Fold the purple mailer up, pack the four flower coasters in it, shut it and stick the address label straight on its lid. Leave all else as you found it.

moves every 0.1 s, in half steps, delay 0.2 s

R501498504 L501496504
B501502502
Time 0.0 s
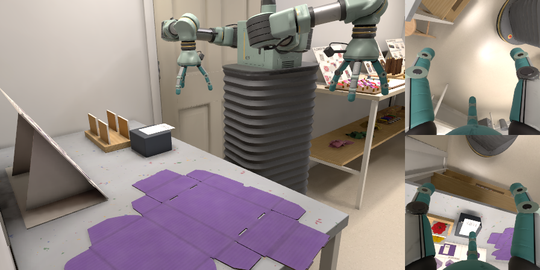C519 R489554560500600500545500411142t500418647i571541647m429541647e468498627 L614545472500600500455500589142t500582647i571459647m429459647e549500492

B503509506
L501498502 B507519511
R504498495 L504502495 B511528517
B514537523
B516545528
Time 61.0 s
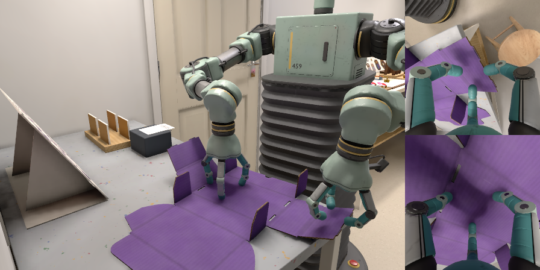C519 R515599435501600499575499433084t500450647i544524647m457524647e497536504 L568593391490599509574514434042t500531634i524486633m476486633e642538404

R502522506 L473472527t500493498
L488474514t500493498
Ri498504501 L504474499t500498499
L505470496t500502501
Rm500503501 L493468506t500503501
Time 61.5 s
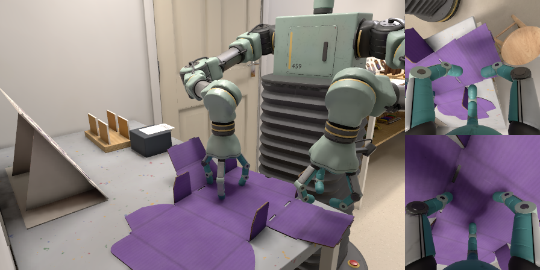C519 R515599436501600499575499434084t500451646i544525647m457525647e497536504 L564586394490599509574514434038t500524631i524486633m476486633e639534403

Rt500498501 L488476510
hold
Lt500501500
Rt500498500
hold
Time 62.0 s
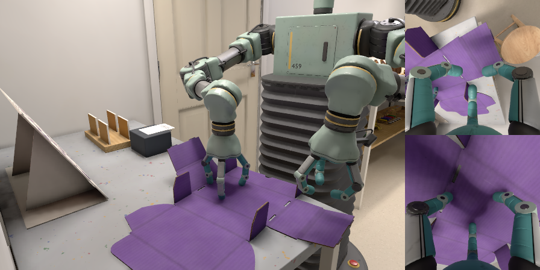C519 R515599436501600499575499434084t500451647i544525647m457525647e497536504 L563582395489599509574514434040t500528632i524486633m476486633e638532402

L502502499
Rt500498500m500504500 L518526484
L536554468
Rt500497500i498503501 L551576455
L551580455
L534572469
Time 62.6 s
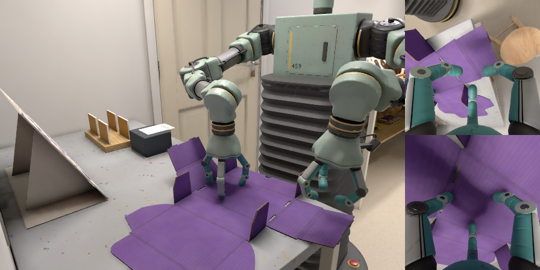C519 R515599436501600499575499434084t500451647i544525647m457525647e497536504 L567588392490599509574514434040t500528632i524486633m476486633e642536403

L514558490
L497540503
Ri497504501 L490524509
L485510513
L482502518
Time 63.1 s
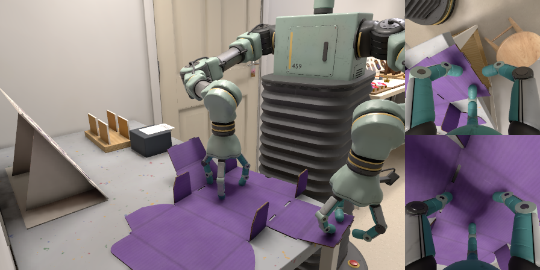C519 R515599436501600499575499434084t500450646i544525646m457525646e497536504 L572601387490599510574514434040t500528632i524486633m476486633e644542405

L486500515
L492496509
L497490503
L497480503
L495470504
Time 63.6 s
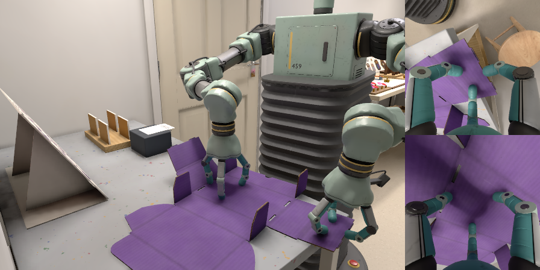C519 R515599436501600499575499434084t500450646i544525646m457525646e497536504 L570602389490599509574514434040t500529633i524486633m476486633e643543405

Rt500498501 L493462506t500498500
Rm500505501 L489456512
L486456515
Rt500497501 L479456519
L475460522
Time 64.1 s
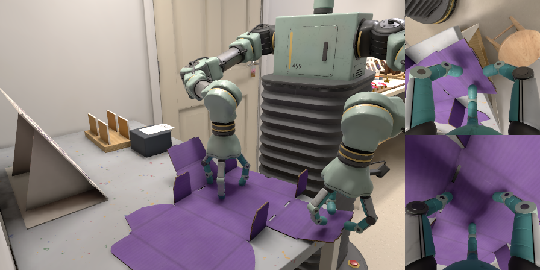C519 R515599436501600500575499434084t500450647i544525646m457525646e497536504 L569595390489599509574514434040t500529633i524486633m476486633e642539404

L472466525
Rt500497500 L474472525t500497499
L487476512
L500474500
L502470499t500496499
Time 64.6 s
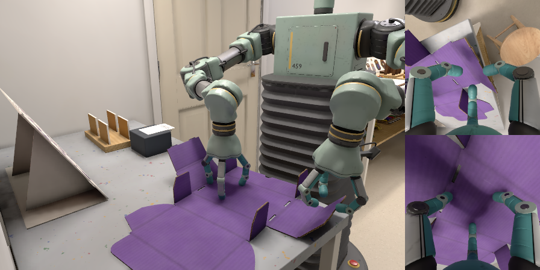C519 R515599436500600500575499434084t500450647i544525646m457525647e497536504 L565588394490599509574514434041t500530633i524486633m476486633e639535403

L494468508t500497499
L489476512
hold
Lt500499499
Ri496504501
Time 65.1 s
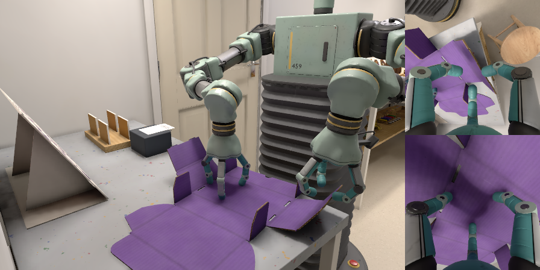C519 R515599436501600499575499434084t500450647i544525646m457525647e497536504 L564582395489599509574514434039t500527633i524486633m476486633e638531402

Rt500497500 Lt500500499
Lt500502500
Lt500507506i506496506m494496506
Lt500519513i520488514m480488514
Lt500537515i532482515m468481515
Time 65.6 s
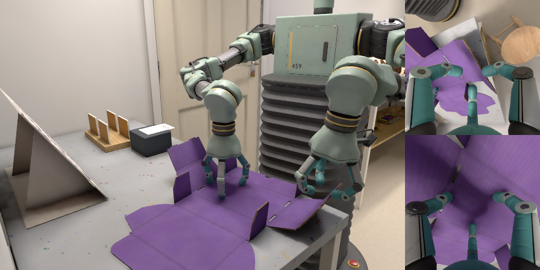C519 R515599436501600499575499434084t500450647i544525646m457525647e497536504 L564582395489599509574514434043t500530634i525486634m475486634e638531402

Lt500544508i536479508m464479508
Rm500504501 Lt500533502
Lt500518498i517490498m483490498
Lt500507498
hold
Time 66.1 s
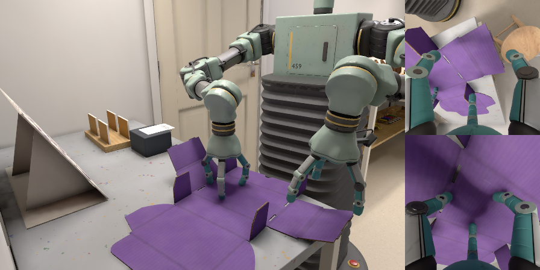C519 R515599436501600499575499434084t500450646i544525646m457525647e497536504 L563582395489599509574514434139t500579648i567462648m433462648e638531402

R502518506 L497492505498502501500t500495500i496502500m504502500
R502500506t500498500 L492468521490510501500t500485500i490506500m510506500
R499480502 L484442544482522503500i490506500m510506500
R485468486t500501500i497504501 L478436571474530504500t500491499i491505499m509505499
R469464467i500499500m501500500 L475450591472532504500t500495499i491505499m509505499
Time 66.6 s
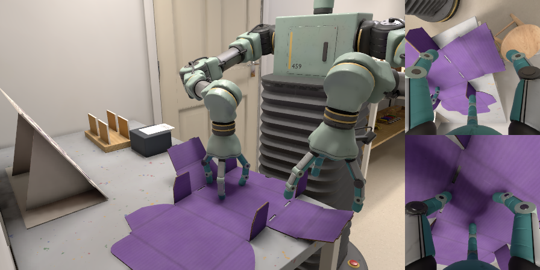C519 R515599436501600500575499434086t500448647i541528647m456528647e497535504 L562578397489599505570511430125t500569647i562464647m438464647e638529401

R459484454t500502500i503497499m500497499 L476476607472532504500i490505500m509505500
R456510453i503496499m500496499 L479496611474534504500t500496500i489506500m510506500
R469534467 L486516607474534504500t500494500i490506500m511506500e457522509
R483544486 L492528598473534506500t500492500i496503500m504502500e460532512
R496534499 L497536589473532506500t500491500i496503500m504503500e461542516
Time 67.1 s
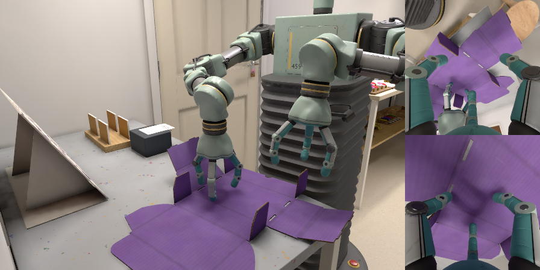C519 R507597427501600500575500434084t500450647i543525647m457525647e503533497 L557573418485598487550497414099t500562646i547472647m452472647e631526402

L501536579473532506500t500492500m503502500
L499534565472532504500t500501501i495503500m505503500
Ri499501501 L496536556472532504500t500494500i485509498m515509498
Rm499501501 L495546547473532506500t500497500i499500500m501500500
L495556539475528506500t500492499i494503499m506503499
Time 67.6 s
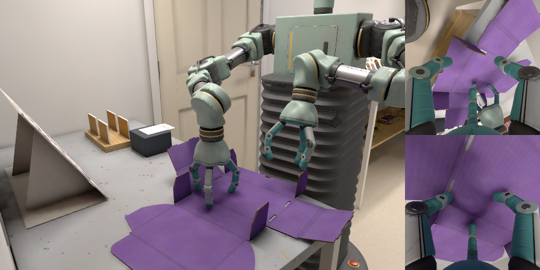C519 R507599426500600499575499434084t500450646i544524646m457524646e504534497 L557581434475593472528479406082t500554647i540477646m460477646e623534405

Ri498501502 L497544526483520505500t500499500i507495501m493496501
Lt500501500
Rm498501502
Ri498502502 Li503499500
hold
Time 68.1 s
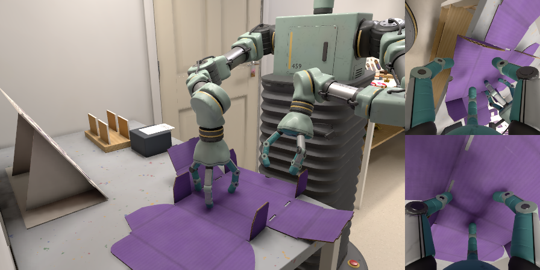C519 R507599426501600499575499434084t500450646i544524646m458524646e504534497 L556588439468588465516468407082t500550647i542475647m458476647e621542408

Rt500501501
Rm497502501
Ri497502501 L500500500
L499500498
Ri497502501m496502500
hold
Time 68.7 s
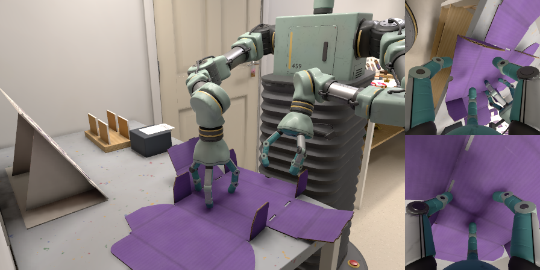C519 R507599426501600499575499434083t500450647i544525647m458525647e504534497 L556589439468588465517469407083t500550646i543475647m457475647e621543408

hold
Ri497502501 L496530501
L494556502
Rt500500499m496502500 L491564497
Ri497503500 L486544488e512540517
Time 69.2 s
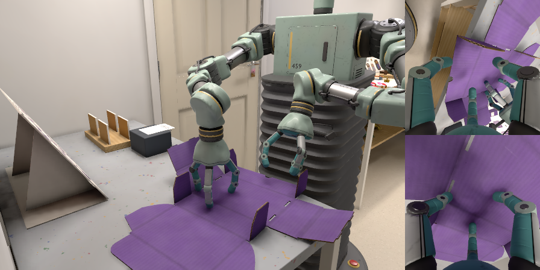C519 R507599426501600500575499434083t500450647i544525647m457525647e504534496 L556591439468588465517469406084t500550646i543475647m457475647e622546409

L477518478e505520509
Rm496502501 L475502472
L479488479500500500500
Rt500500501m495502501 L490480488
L497474497
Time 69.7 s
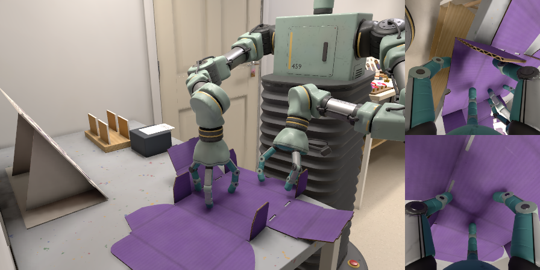C519 R507599426501600499575499434084t500450646i544525646m457525646e504535497 L552599436469588465517469407084t500550646i543475647m457475647e624551411

Ri496503501 L498470501
L498468501i496502500
Rm495503501 L498466501
Ri496502502 L494466495i495503500
L491466492
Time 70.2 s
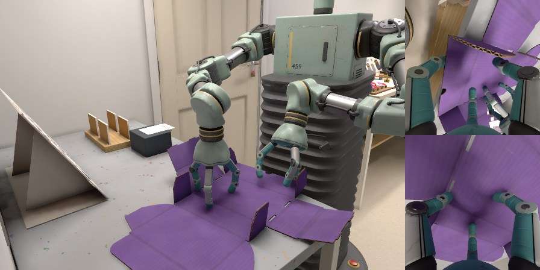C519 R507599426501600500575499434084t500450647i543525646m457525646e504534497 L551593434468588465517468407086t500550646i546473647m457475647e622546410

Rt500499500 L488466487i494504500
Ri497502502 L485468486i493504499
L483470484i492505499
Rm497503501 L482472482
L482474480i491505499
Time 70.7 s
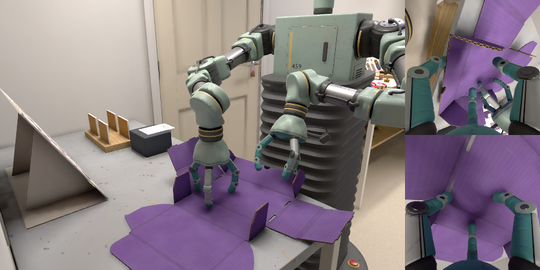C519 R507599426501600500575499434084t500450647i543525647m456525647e504534497 L549587432468588464517468407086t500550646i547473647m457475647e621541408

L479476479i490506499
L479480479
Ri498501501 L479486479i489506499
L483490484
Rm498504501 Li488506499
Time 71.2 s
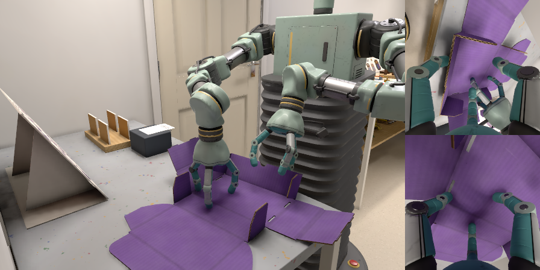C519 R507599426501600499575498434084t500450647i543526647m455525647e504534497 L545583428469588465517469407086t500550646i546474647m457475647e619538407

L504496507
Ri499501501m499504501 L519498521e502504501
Rm499504500 L528492531
L528486531i493504499
L520470523i495503499
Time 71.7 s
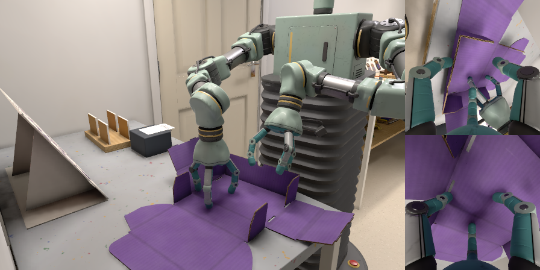C519 R507599426501600499575498434084t500450647i543526647m456525647e504534497 L546582428468588465517469407081t500550646i540476646m457475647e619538407

Rt500498501i499500501 L512462513i497502499
Rm500504501 L506468507i502499500
Li506497501
Ri499500500 Li507496501
Rt500498500
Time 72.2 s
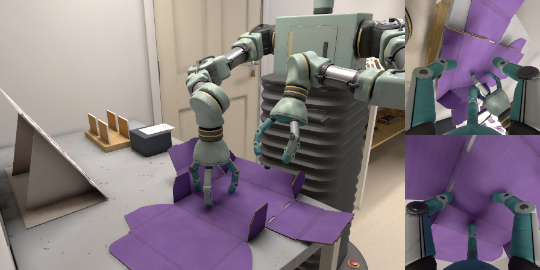C519 R507599426501600500575499434084t500450647i543526647m456525647e504534496 L549576432468588465517468407079t500550646i537478646m457475647e618531405

Rm500504500
Ri500500501 Lt500489500i510494500m509505500
Lt500484500i508495501m511506500
Rm501504500 Lt500484500i514492499m511506500
Li514492498m509505500
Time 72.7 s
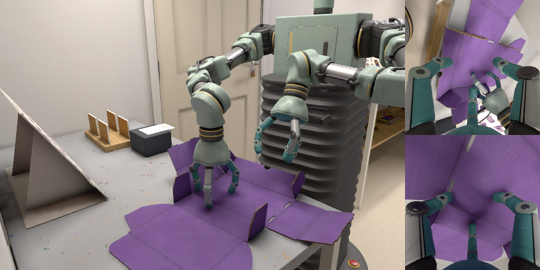C519 R507599426500600499575499433084t500450647i543526646m456525646e504534497 L549576432469588465517468407080t500545647i546473647m461477647e618531405

Li514492497
Rm501503501 Li514492496
Ri500499501 Li514492495
Li514492494
Li513493494
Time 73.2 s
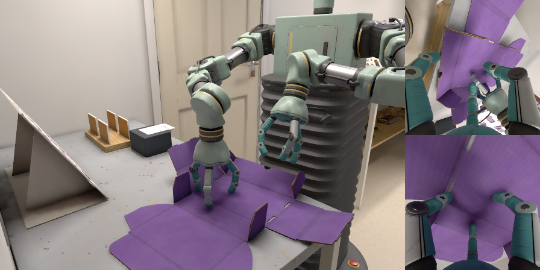C519 R507599426501600500575499433085t500450647i543525646m456526646e504534496 L549576432469588465517469407078t500532647i566462644m472483647e618531405

Rm501502501 Li510494495
Li508496496
Ri500500502 Li506497497
Li505497498
Li504497498
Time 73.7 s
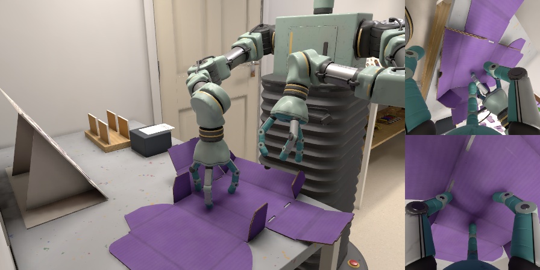C519 R507599426500600499574499433085t500450647i543525646m456526647e504534497 L549576432469588465517469407091t500532647i583452636m472484647e618531405

Ri510505500 Li504497498
Ri509505501 Li505497497
Ri514508499 Li505498497
R502522508i514508499 Li505498497
Li504498497
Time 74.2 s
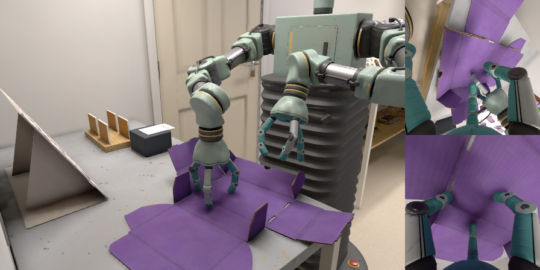C519 R506599426501600499575499433085t500450647i544526647m457526647e504534497 L549576432469588465517469407097t500532647i590448633m472484647e618531405

Ri514508498 Li504497497
Ri514508497 Li504498496
Ri514508496 Li503498497
Ri514508495
Ri514508494
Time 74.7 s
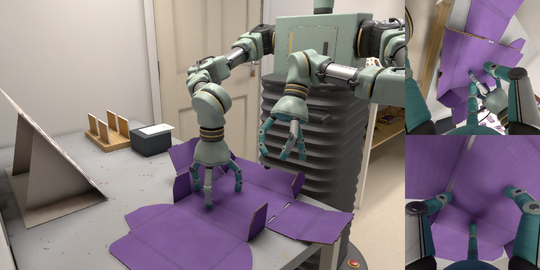C519 R506599426499600499575500433101t500449647i565537644m457526646e504534497 L549576432469588465517468407102t500532647i597444627m472484647e618531405

hold
hold
hold
R500494508 L501496483507494496500
R501470510 L504492463517486493500
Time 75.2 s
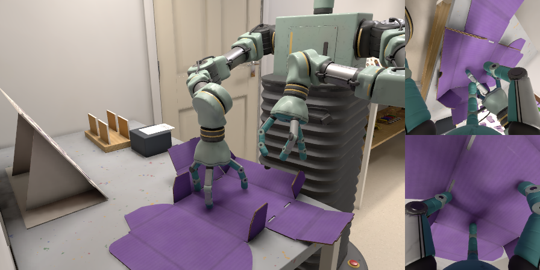C519 R506599426498600498575500433112t500449646i578545638m457526646e504534497 L549576432469588465517469407102t500532647i598443626m472484647e618531405

R511458516505488494500i505503498 L507488448522480491500
R524454518504474493500 L509486447524480491500
R537462524504462493500i505503498 L512484450524482491500
R537466524504456493500i505503498 L507486446524482491500
R537470524506456492500i505503498 L484492434527482492500e501506502
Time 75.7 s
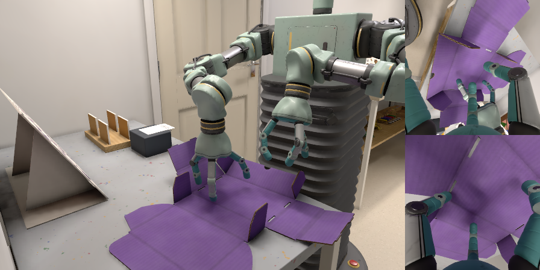C519 R509593428502600501582499443117t500448647i583548636m457528647e501531498 L551574422478594475526481405102t500532647i598443626m472484647e624528403

R536472523506456492500i505503497 L457498421527480492500
R535472521506458492500i505503497 L440502412529482493500
R539474524505460494500i505503497 L435502409528482496500
R555486536497472503500i504503497 L436500411528482496500
R575502548487486512500i504503496 L439498414526482496500
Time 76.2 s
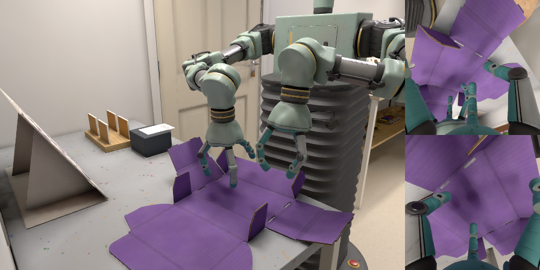C519 R517588432506600506595496470122t500448647i590552632m457528647e500530499 L544574407486599492538498407102t500532647i598443626m472484647e622528404

R566522545483496513500i505503496 L447498428522484497500
R540534528486500510500 L457500442518488499500
R512544511490500507500e506550513 L465500452514490498500
R503546503492500507500 L468502455512492498500
R501546504493500506500i501500498 L476518470508494498500
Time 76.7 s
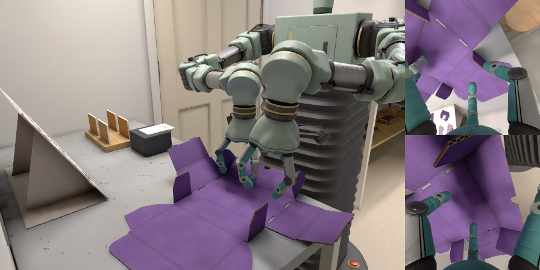C519 R528592439498600497598502479128t500448647i598557626m457528647e497534503 L531575389489599511549515414102t500532647i598443626m472484647e603525410

R501542504493500506500i502501498 L490538486
R501536504i503501497 L500540500
R503530503i504502495
R501524504i502501497 L503504503
hold
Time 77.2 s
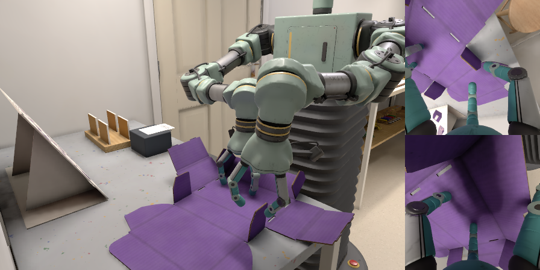C519 R528599439494600493598504479128t500448647i599557626m458527647e498541505 L528581385490598515551518416102t500532647i598443626m472484647e594524415

Ri502502497
hold
hold
Ri503501497
hold
hold
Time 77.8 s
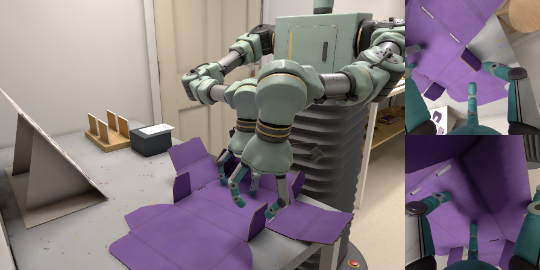C519 R528600439493599491598505478129t500448646i599558625m458528646e498542506 L528581385490598514551517416102t500532647i598443626m472484647e593525416

L503496503
hold
hold
hold
L504518499
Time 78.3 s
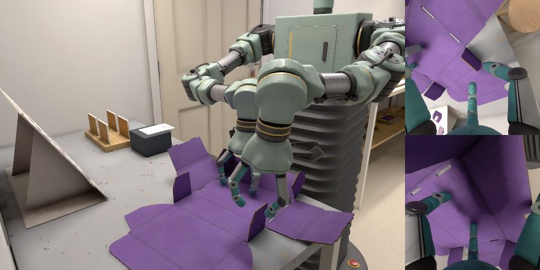C519 R528600439493599491597505478130t500448646i601558623m458528646e498542506 L529581386490599514551517416102t500532647i598443626m472484647e594525415

L505534496
L505544496
L504536499
L500522500
hold
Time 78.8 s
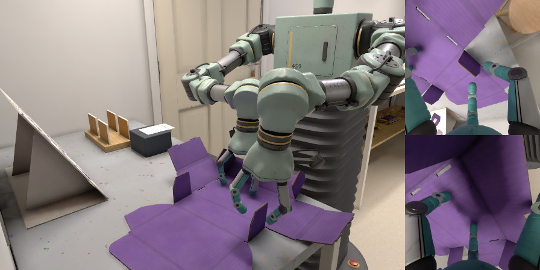C519 R528600439493599491597505478130t500448646i601558623m458528646e498542506 L529586385490598514551517416102t500532647i598443626m472484647e593528416

hold
hold
Lt500490500m508505500
Lt500493503m506503502
Lt500492502m506503501
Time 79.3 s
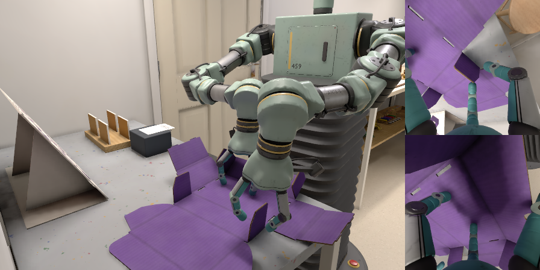C519 R528600439493599491597505478130t500448646i601558623m458528646e498542506 L529589385490598514551517416102t500532647i598443626m472484647e593528417

Lt500489500m506504501
Lt500486497m508505499
Lt500485497m508505499
Lt500486496m509505498
Lm509505498
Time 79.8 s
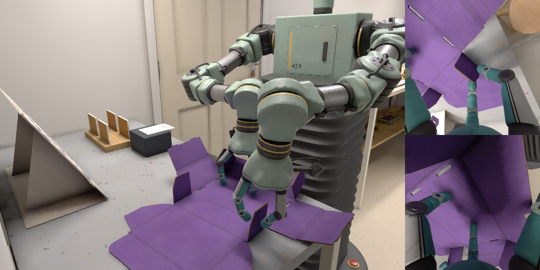C519 R528600439493599491597505478130t500448646i601558623m458528646e498542506 L529589385490599514551517416082t500514647i598443626m483490648e593528417

Lm509505497
Lt500494497m509506496
L503498503t500493496m509507496
Lt500492496
Lt500491496
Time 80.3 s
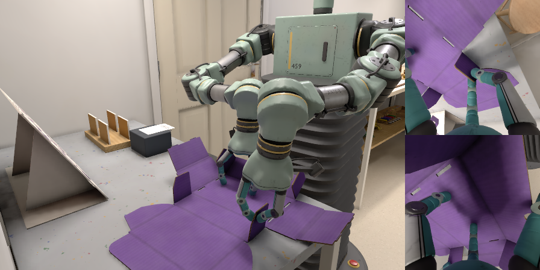C519 R528600439493599491597505478130t500448646i601558623m458528646e498542506 L529589385490599514551517416071t500505645i598443626m490492647e593528417

hold
Lt500491495
Ri495497506
Ri489494512
Ri488494512
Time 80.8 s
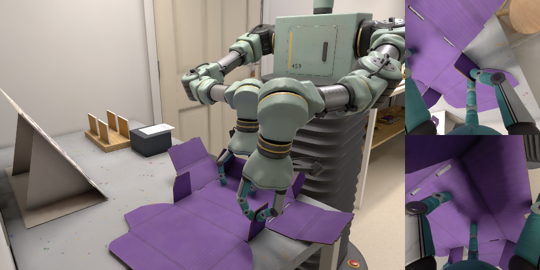C519 R528600439493599491597505478130t500448646i601558623m458528646e498542506 L529588385490598514551517416070t500503645i598443626m490491648e593528417

Ri488493511
Ri488493511
Ri487493510
Ri487493510
hold
hold
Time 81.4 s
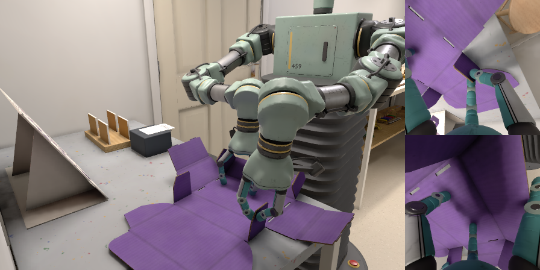C519 R528600439493599492598505479122t500446647i590552635m457526646e498542506 L529588385490598514551517416070t500503644i598443626m490491648e593528417

hold
R499520502505502496500 L507494508502500499500
R500520500 L513488515505500496500
R500520500507504496500 L516486520507500494500
R500520500507502496500 L519486521506500492500
R499520502508502493500 L519488521507500494500
R499520502 L521488523508500493500
